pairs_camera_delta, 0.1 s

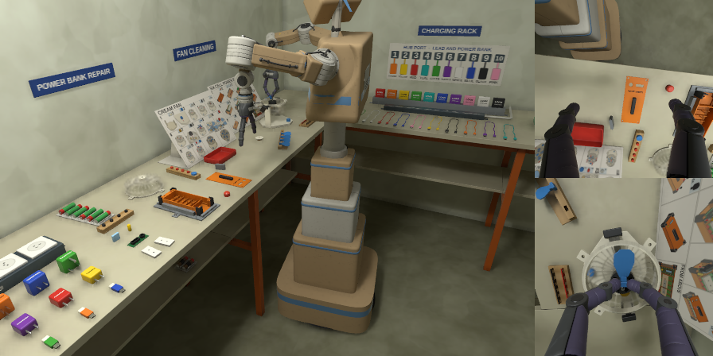R 20 -497 2193, -1 90 44, -85 -24 46, 8, tips 0 -12 145, 0 12 146. L -80 -172 1525, 4 89 46, -33 44 -83, 126, tips 0 75 146, 0 -74 147. Base. Camera 1587, -4 -89 -46

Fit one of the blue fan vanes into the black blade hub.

R: position x=+0 y=+2 z=+1 rotation rx=-0.2 ry=+0.3 rz=+0.6 grip=-8 thumb thumb_x=+0 thumb_y=+6 thumb_z=-3 index index_x=+0 index_y=-9 index_z=-4 | L: position x=+0 y=+0 z=+0 | base forward=+0 left=+0 turn_left=+0.0
